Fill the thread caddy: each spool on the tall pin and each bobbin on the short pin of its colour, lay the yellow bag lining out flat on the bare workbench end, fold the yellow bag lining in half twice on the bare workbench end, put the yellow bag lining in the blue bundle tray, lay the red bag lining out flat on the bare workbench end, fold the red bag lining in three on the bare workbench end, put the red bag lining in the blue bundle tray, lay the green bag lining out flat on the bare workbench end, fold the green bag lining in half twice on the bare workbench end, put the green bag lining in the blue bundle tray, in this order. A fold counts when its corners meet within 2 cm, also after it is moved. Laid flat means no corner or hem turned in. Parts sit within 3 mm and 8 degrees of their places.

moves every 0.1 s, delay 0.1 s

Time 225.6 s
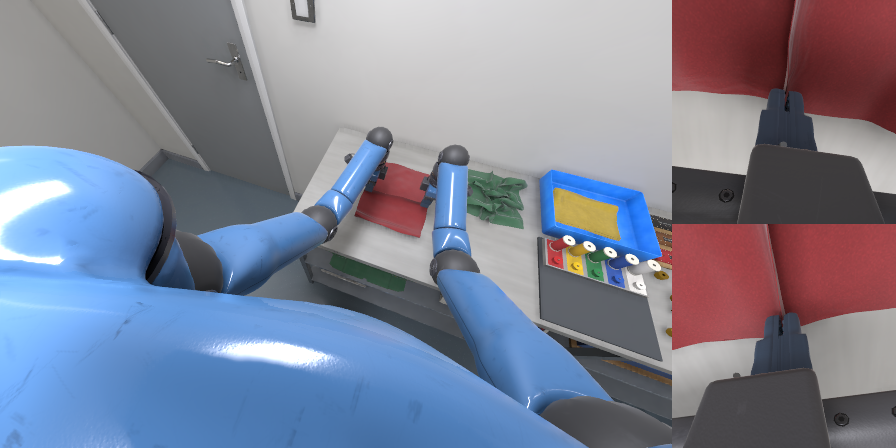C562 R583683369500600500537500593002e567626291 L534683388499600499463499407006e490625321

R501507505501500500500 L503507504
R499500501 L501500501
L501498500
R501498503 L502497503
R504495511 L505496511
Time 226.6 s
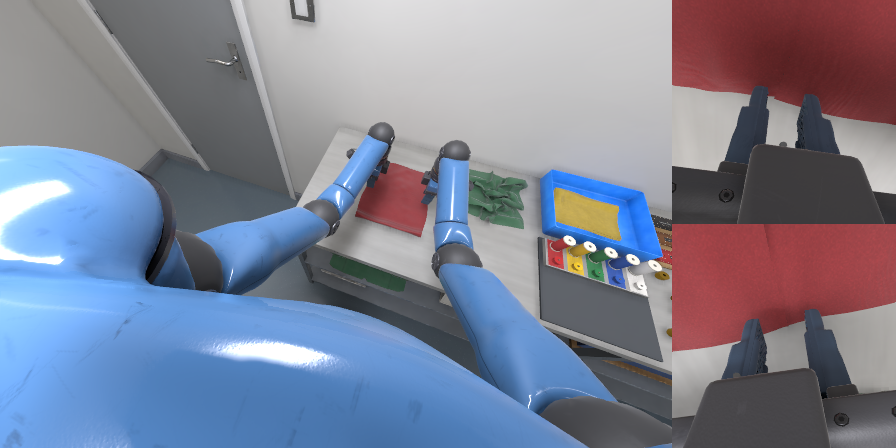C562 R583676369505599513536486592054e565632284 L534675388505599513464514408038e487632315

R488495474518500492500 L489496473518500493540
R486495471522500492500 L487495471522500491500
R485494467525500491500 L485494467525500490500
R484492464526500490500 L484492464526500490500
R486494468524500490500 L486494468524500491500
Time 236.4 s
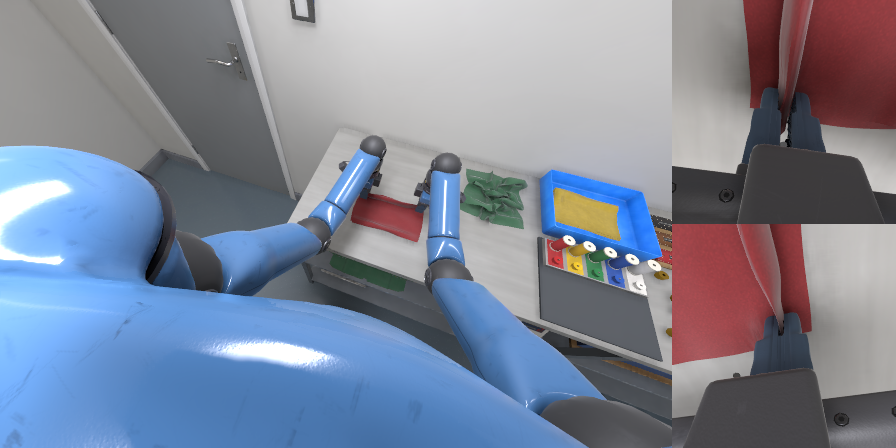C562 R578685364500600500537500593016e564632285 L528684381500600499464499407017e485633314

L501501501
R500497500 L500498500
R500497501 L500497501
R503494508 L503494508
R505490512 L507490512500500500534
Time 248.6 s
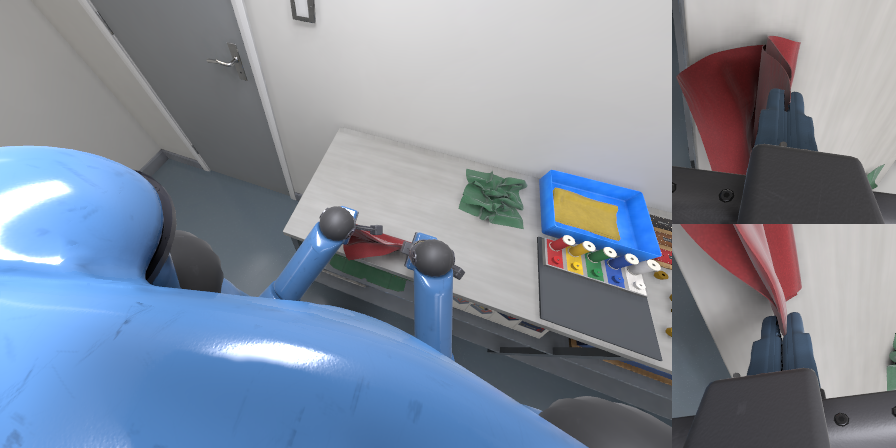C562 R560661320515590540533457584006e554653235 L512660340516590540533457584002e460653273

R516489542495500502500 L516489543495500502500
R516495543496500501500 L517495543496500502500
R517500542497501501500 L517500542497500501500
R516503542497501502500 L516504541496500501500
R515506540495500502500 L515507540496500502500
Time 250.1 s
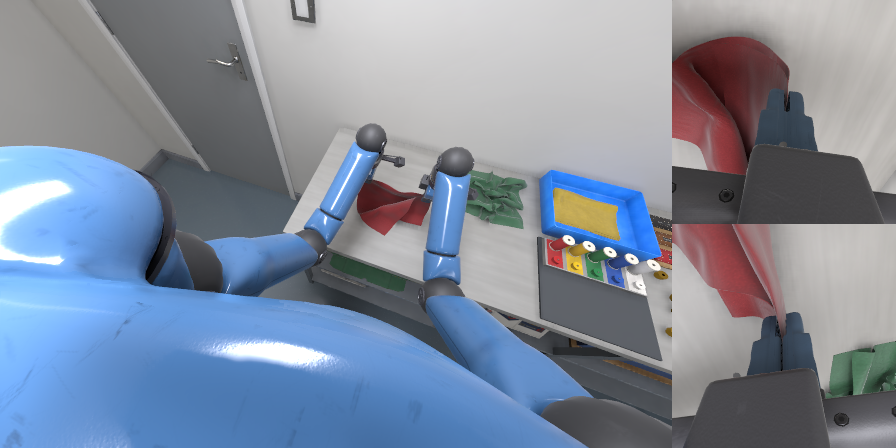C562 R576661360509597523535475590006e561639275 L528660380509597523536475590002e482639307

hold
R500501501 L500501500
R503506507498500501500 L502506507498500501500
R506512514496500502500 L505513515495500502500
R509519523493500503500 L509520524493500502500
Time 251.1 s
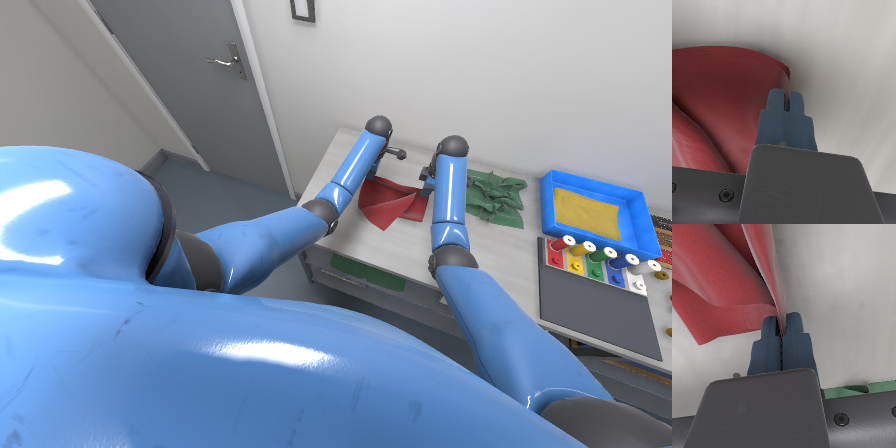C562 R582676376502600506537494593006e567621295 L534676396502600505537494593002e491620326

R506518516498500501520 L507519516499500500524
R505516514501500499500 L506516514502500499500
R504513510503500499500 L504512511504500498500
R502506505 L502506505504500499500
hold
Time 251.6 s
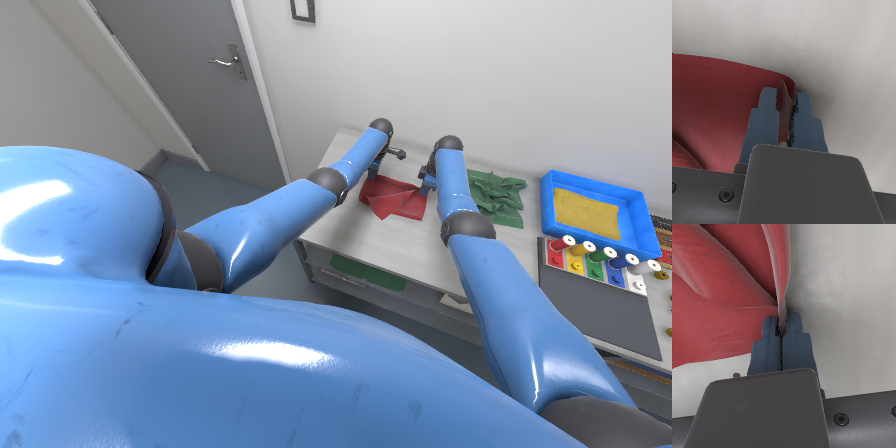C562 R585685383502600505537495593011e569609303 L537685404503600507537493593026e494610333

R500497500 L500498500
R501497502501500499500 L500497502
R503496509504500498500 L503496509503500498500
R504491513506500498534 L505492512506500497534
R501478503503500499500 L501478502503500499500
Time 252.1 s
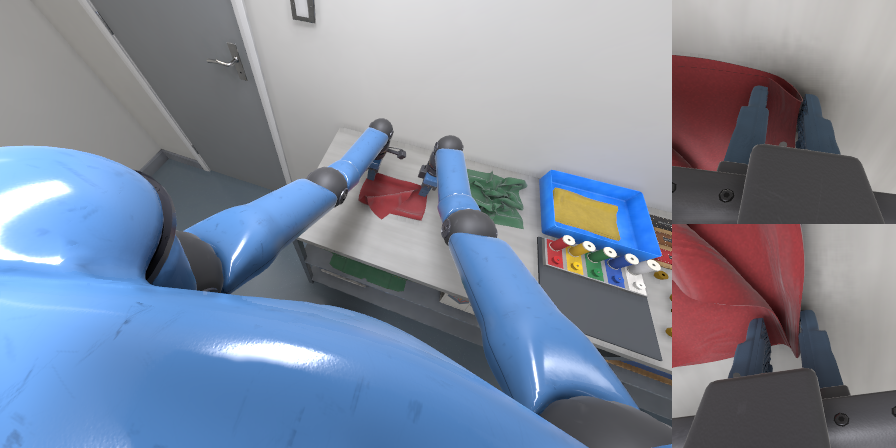C562 R586683386504600509537490593032e569609304 L538683406505599511537488592026e494610333

R496466489499500500500 L496466488498500501500
R493466481500500500500 L493465480499500501500
R491471478503500499500 L491471476503500499500
R490476476505500498500 L490475474504500498500
R491479478505500498500 L491479476504500498500
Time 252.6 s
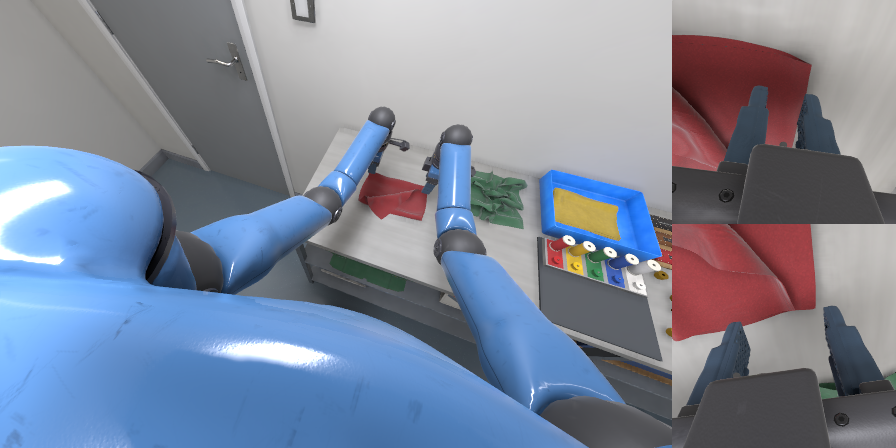C562 R583667380505599514536485592060e566625293 L535667399506599514536484592036e489625323

R493483481504500498500 L493483480503500499500
R496490488 L495490487502500500500
R499497496 L498496495
hold
hold
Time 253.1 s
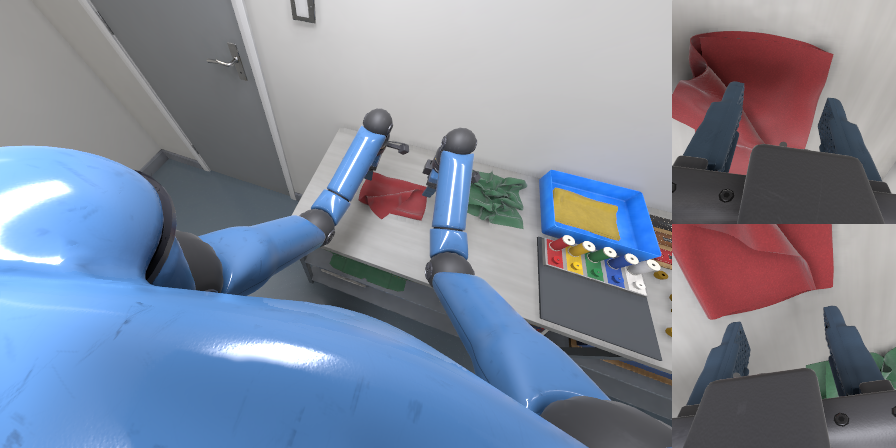C562 R581661373507598518536480591060e564630288 L533661392507598519536480591060e487630318

R501499496501500500500 L499501495503500499519
R502499491502500499500 L498502489506501497500
R503499486503500499500 L496503482510503495500
R503499483504500499500 L495504477514504494500
R504500480504500499500 L494505474515504494500
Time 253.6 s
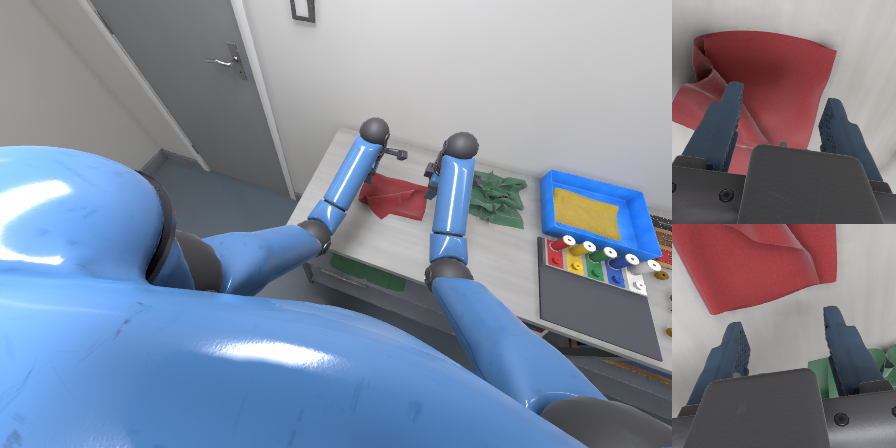C562 R582661369508597522536477590060e564634282 L531662386513595530537467587076e481640305

R505500480503500498500 L494504473515505494500
R504501481503500498500 L496506475515505493500
R504502481503500499500 L498509477514506493500
R504503480503500499500 L500512480512508493500
R504503481502500499500 L503514482510509494500
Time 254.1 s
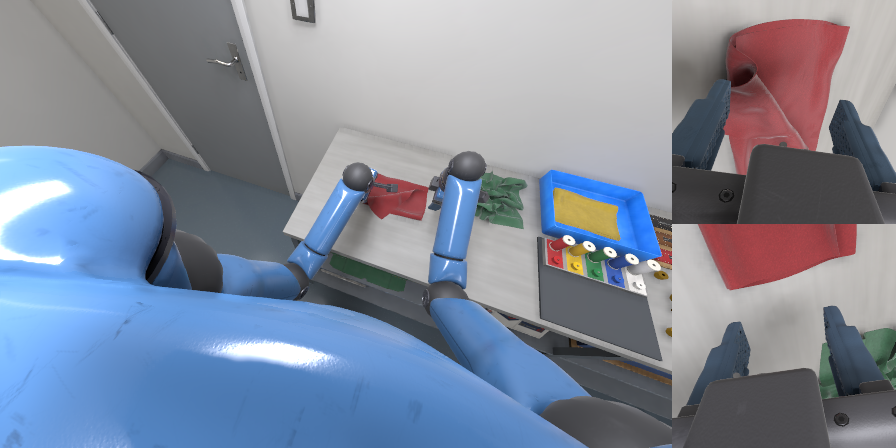C562 R584661358511595528535470589060e563642270 L529666373529580552539440570079e466651282

R504504482502500499500 L504515483509509494500
R503504483502500499500 L504514485509509494500
R502503486 L503512488508507495500
R502502490501500500500 L502508491505505496500
R501501495 L501504495
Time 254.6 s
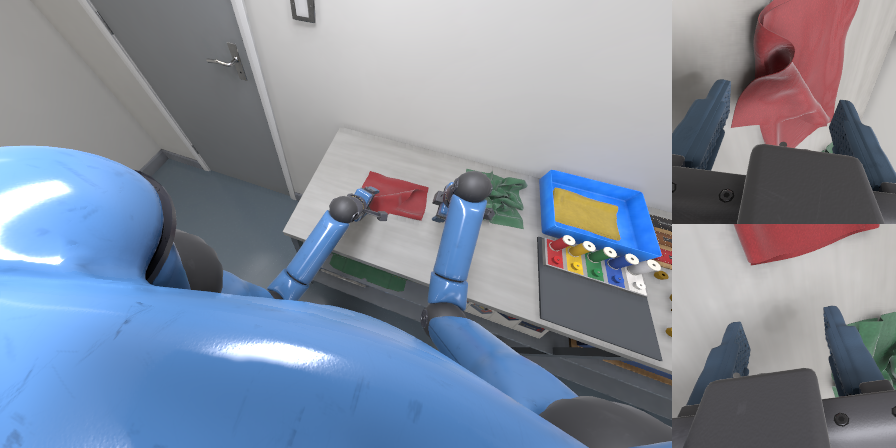C562 R586663349512594532534466587060e562646261 L531673365545567559542426553079e456653269

hold
R500500500
hold
L500501501
L501505508
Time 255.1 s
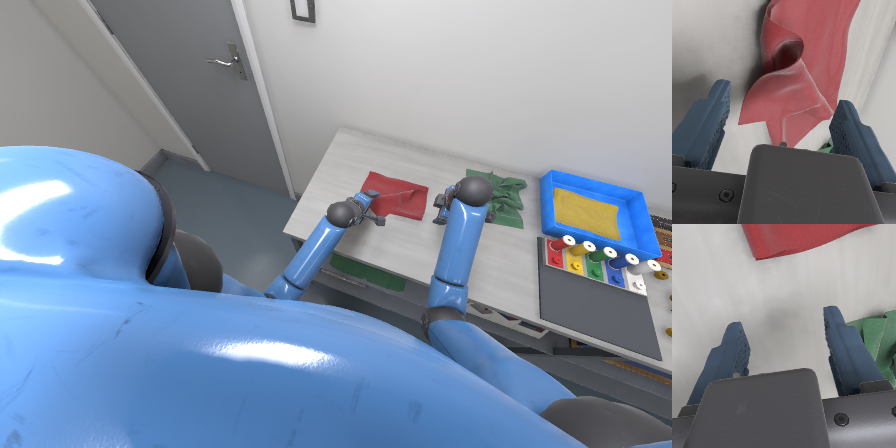C562 R586664348512594532535466587060e562646261 L531674364547566558542425552079e455653268

L504509515
L509507520
L513501520501499500500
L514491515500495500500
L512484508499491500500
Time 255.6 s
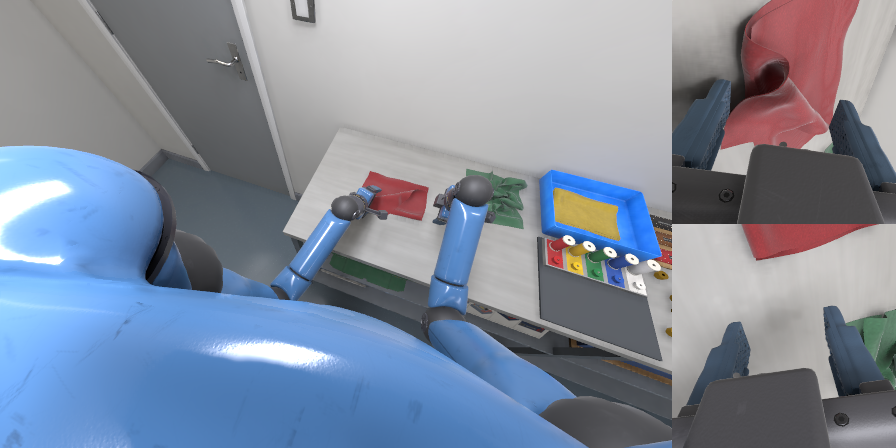C562 R586664348512594532535466587060e562646261 L535676372546566560541425552079e461652276

L509483506499489501500
L506486505499488501500
L504489506498487501500
L503490507497487501500
L502492509497487501500
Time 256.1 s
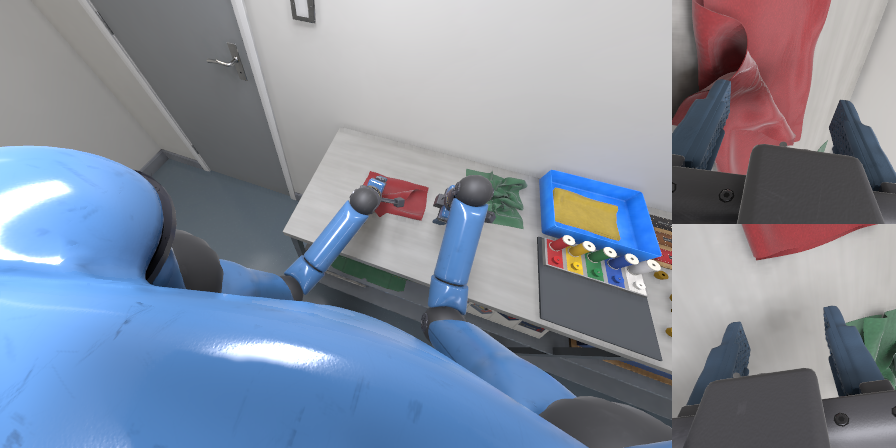C562 R586663348512594532535466587060e562646261 L540668376531569566529427562079e469651283

L499494512497487502500
L497495513496486502500
L496496515495486501500
L495498517495486501500
L494500520494486501500
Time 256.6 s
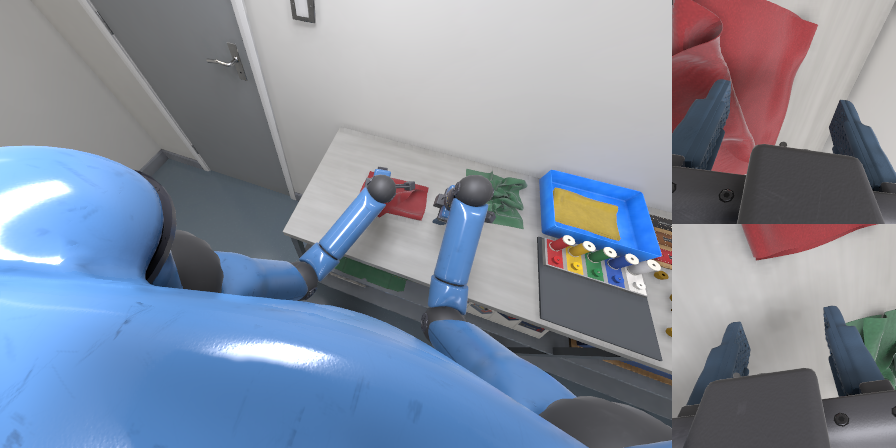C562 R586663348512594532535466587060e562646261 L539666384512574566513433573079e479646292

L493508526493488500500
L492515532492490500500
L492519534492493500500
L494520533494496500500
L495519532496499500500
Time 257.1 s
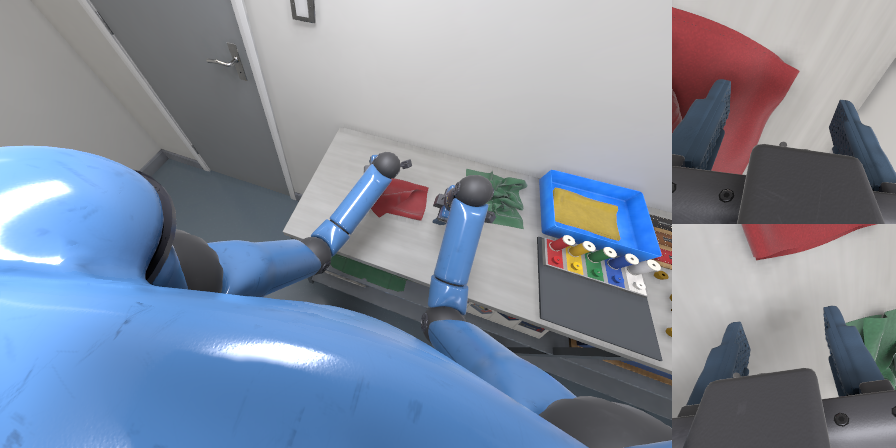C562 R586664348512594532535466587060e562646261 L535673400499583556498444583079e486637307

L496514532
L496502531502500500500
L497490527503501500481
L501477509499504500500
L505469489495507500500
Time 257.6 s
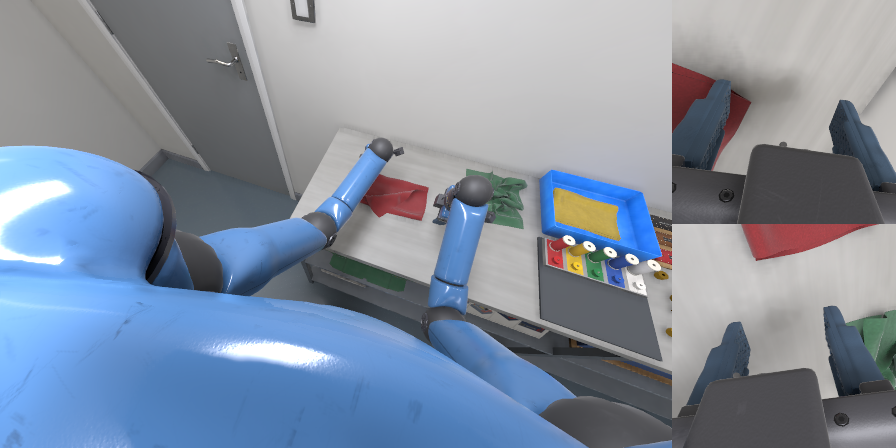C562 R586664348512594532535466587060e562646261 L533675415499583555499445583079e488630317

L509475476491510500500
L510486470488512501500
L510491468487513502500
L510493468487513502500
L510492468487513503500
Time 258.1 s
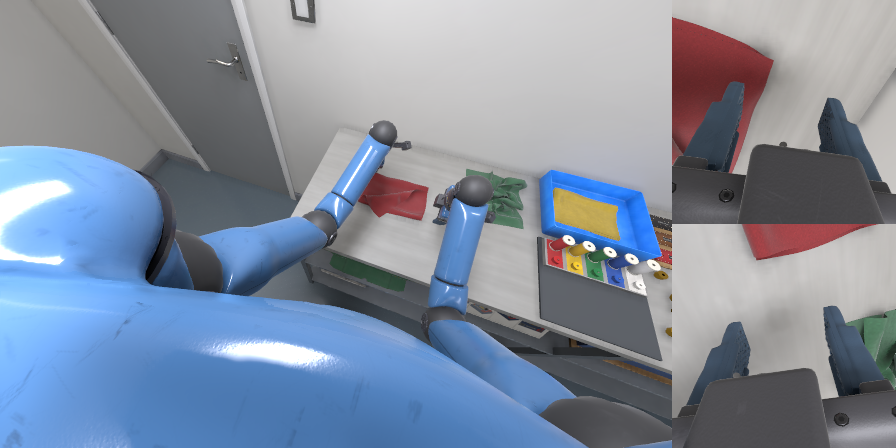C562 R586663348512594532535466587060e562646261 L538664402507592538518462591060e489630316

L510492469487512503500
L508493474490510503500
L505495482493507502500
L502498491496503501500
hold
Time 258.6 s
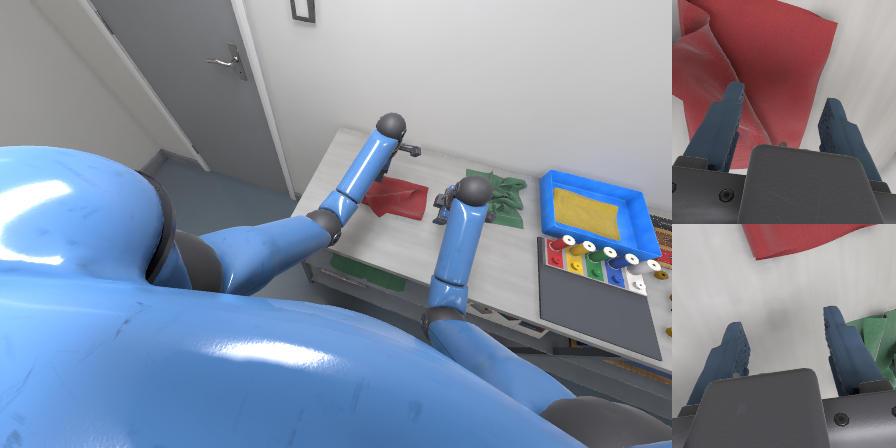C562 R586663348512594532535466587060e562646261 L541661389508598520536479591060e491629317

hold
hold
L506508503499500501480
L512518506498500501500
L517527510496500501500
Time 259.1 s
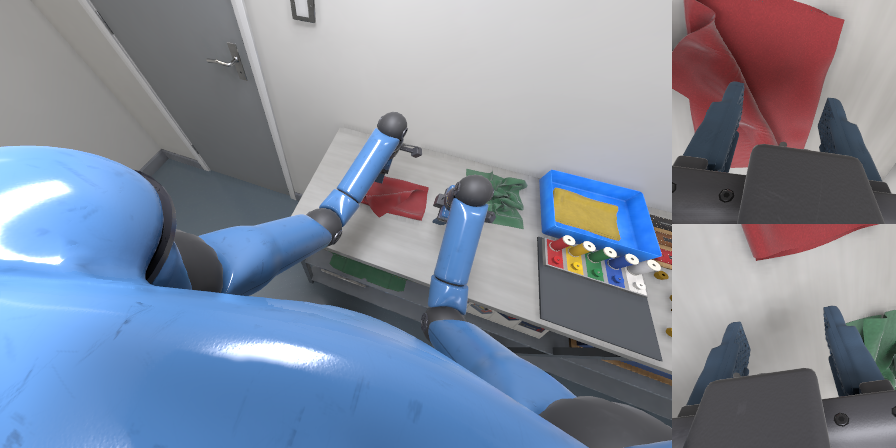C562 R586663348512594532535466587060e563646261 L543664390506598518536481591060e493626318

L520532513496500501500
L518535511497500501500
L512535507498500501500
L506531504
L502524502
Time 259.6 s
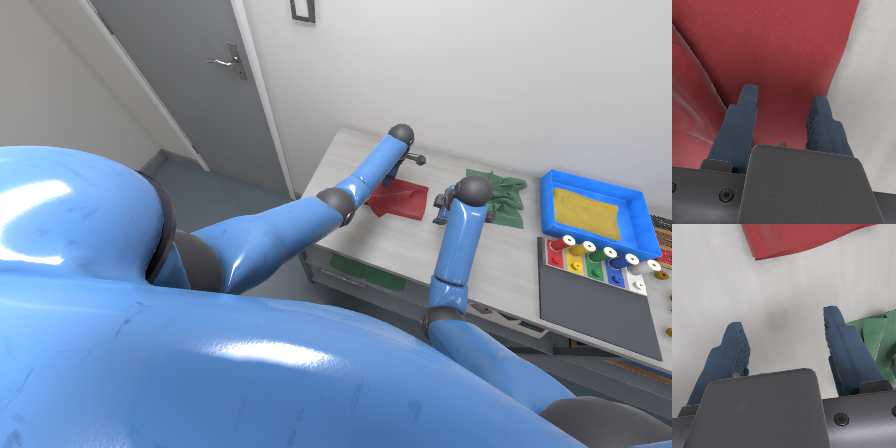C562 R586664348512594532535466587060e562646261 L552683394504599511536488592040e500614326

L498516495499500500500
L494506484496500501500
R499500496 L488506471493500502500
R496500489501500499500 L485505462492500503500
R493499482502500499500 L483504456494500503500
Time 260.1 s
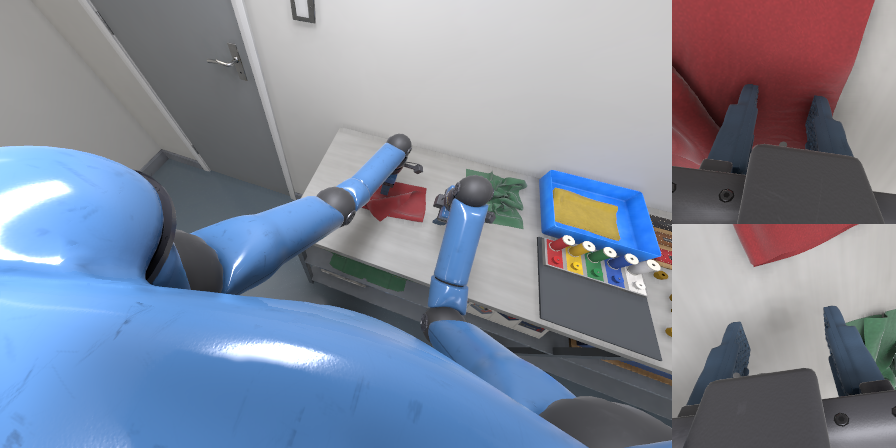C562 R586663347513594532534465587060e562647259 L549687387502600504536495593040e497622320

R491498477503500499500 L482503455
R490498474503500499500 L482503455
R490499474503500499500 L482503456
R490499475502500499500 L482503456
R490499476502500499500 L483503456
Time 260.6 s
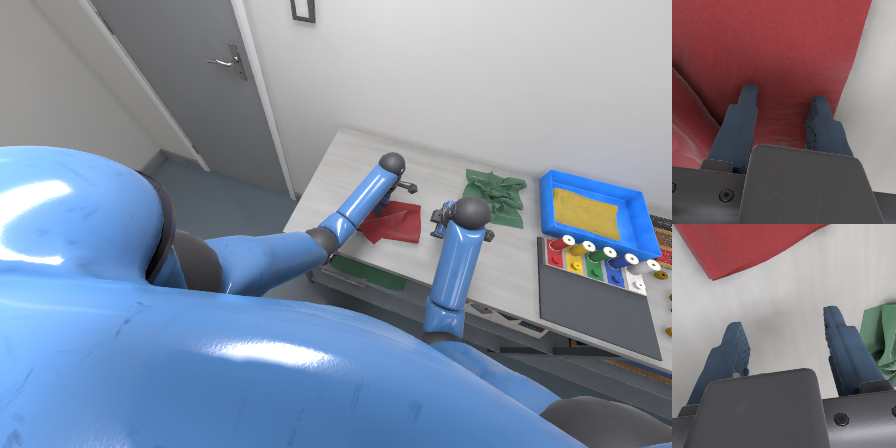C562 R581663334515592538534460585060e558652244 L540687364500600501536499593040e486640302

R491499478502500499500 L485503462
R493499481502500499500 L488503470
R495500487 L491496481
R498500495 L496485491
R500500500 L498474493503500499517
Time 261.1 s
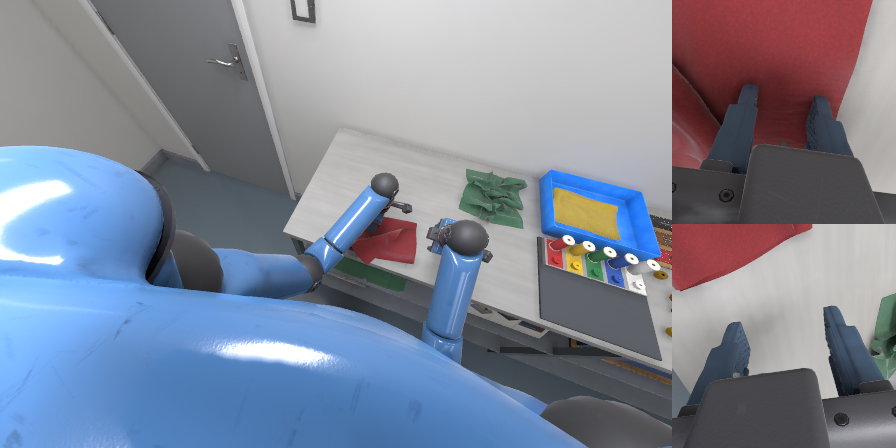C562 R577662324516590541533456584060e556653234 L533685348500600501536499593040e479646293

L496469487508500497500
L493477475515500494500
L490491464523500491500
L488500459527500490500
L487501458528500490500
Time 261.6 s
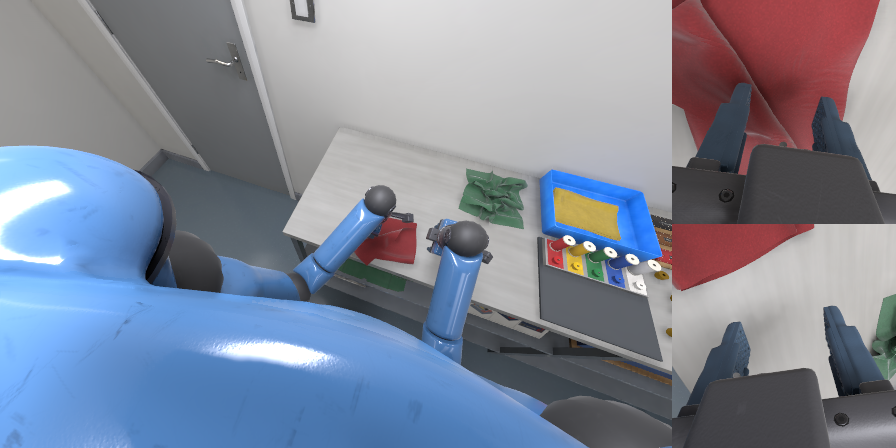C562 R576662324516590540533457584060e555653234 L530675335511595528535470589057e462653272

L488501461526500490500
L490500466523501491500
L492500473518501493500
L495500482512500495500
L497500490506500497500
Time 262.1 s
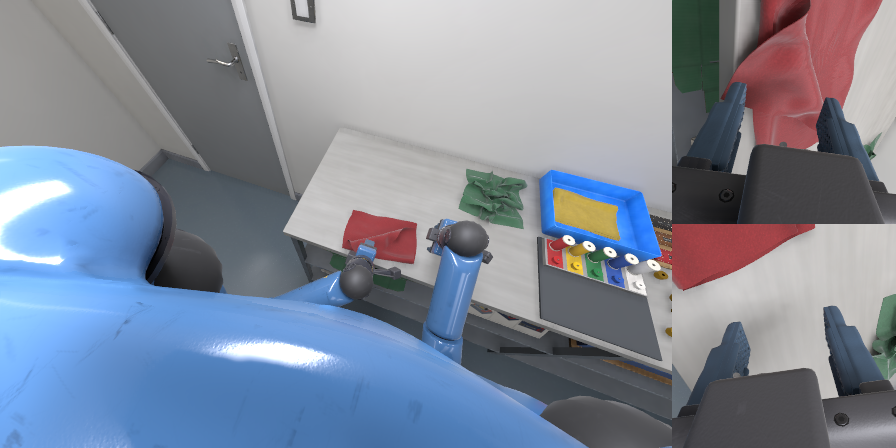C562 R577662324516590540533457584060e556653234 L525675317525572564527431567057e433651263

L499501496502500499500
hold
hold
hold
L502509499500500500489
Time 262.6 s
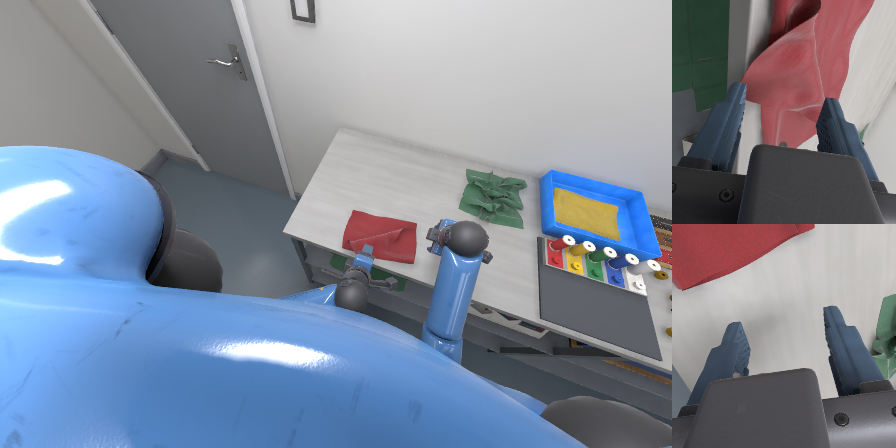C562 R577662324516590540533457584060e556653234 L524675315526570567525428565057e431650263

L504520498
L506528497
L506531496
L503526497
L500519498
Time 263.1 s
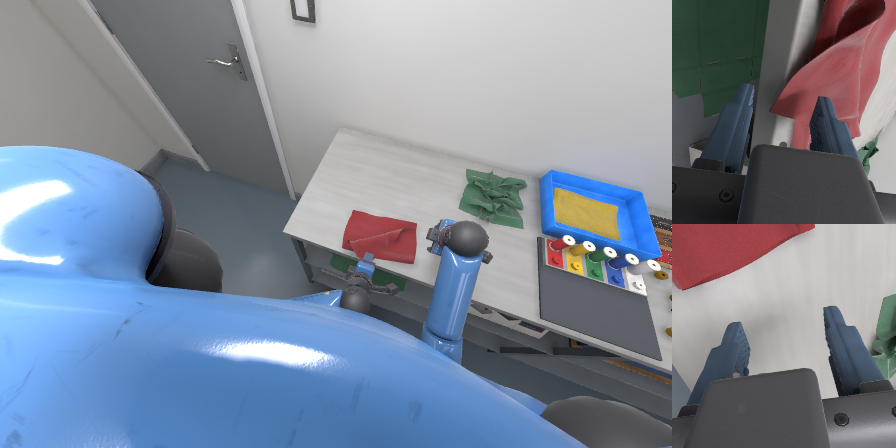C562 R577662324516590540533457584060e555653234 L526689314526570567525428565046e432651264

L498510496
L498502495
L500499503
L503496512499500500492
L504489510
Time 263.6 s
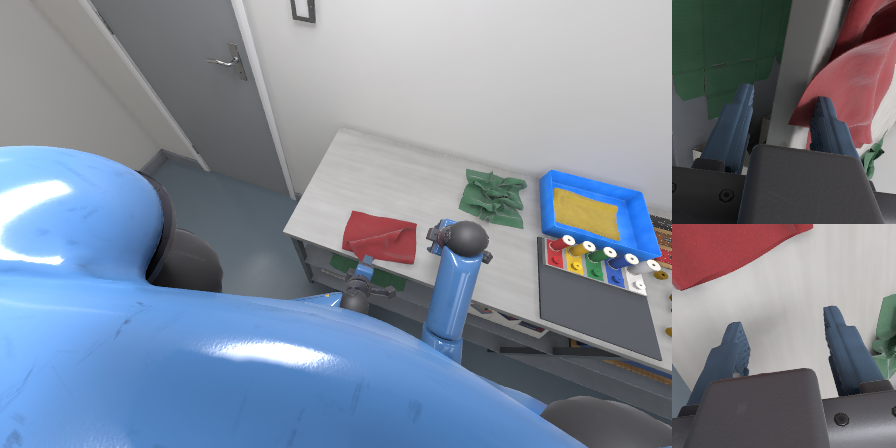C562 R577662324516590540533457584060e556653234 L527691315526570567525428565046e432651263

L502484504500500500475
L499484497
L496488492500500500460
L496495491500500501465
L497501492
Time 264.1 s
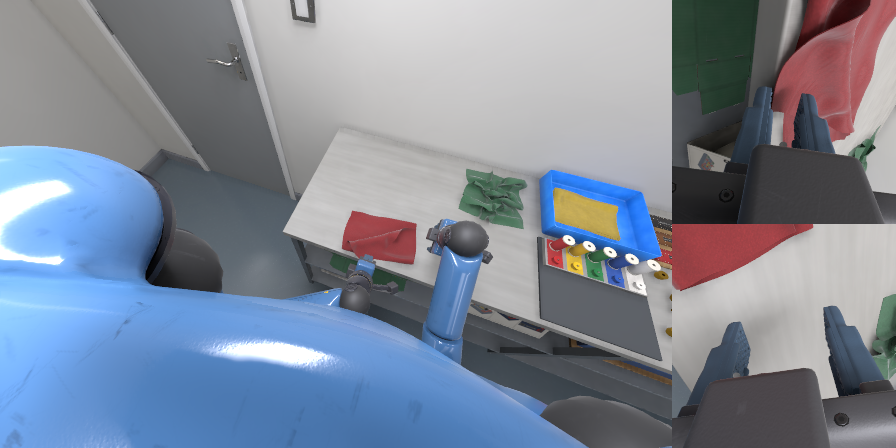C562 R577662324516590540533457584060e556653234 L526684314526570567526428565006e432651264

L498503495500500500500
hold
hold
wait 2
L499495505497498499500
L498488510494495498500
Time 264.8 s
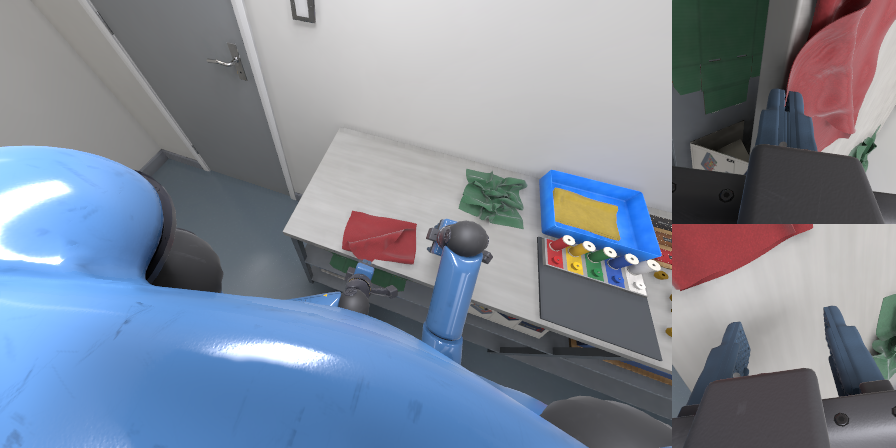C562 R577662324516590540533457584060e556653234 L525684313526570566524429566002e431650264

L497480515491492497500
L496476518489490497500
L496477520488489497500
L496480520487489497500
L496483519487489498500
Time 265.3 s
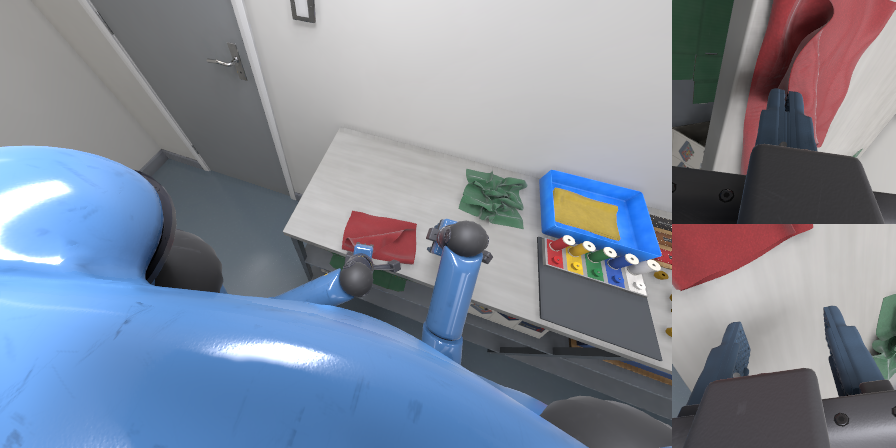C562 R577662324516590540533457584060e556653234 L524674322520581556509442581002e443652262

L496484519488488498500
L496486519488488498500
L497488519488489498500
L497492519489488498500
L498496520490487498500
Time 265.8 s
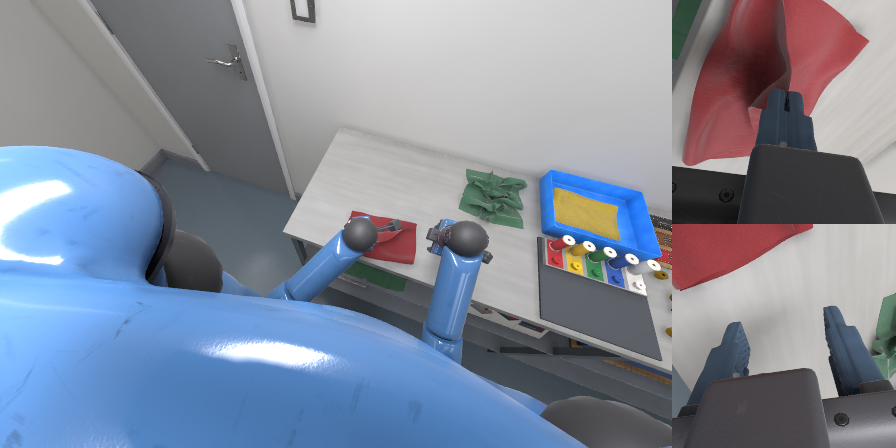C562 R577662324516590540533457584060e556653234 L522666333514591539488462592002e459653271

L498500520490487498500
L499504520491487498500
L499508519491487498500
L499509519491487499500
L498510518492486499500
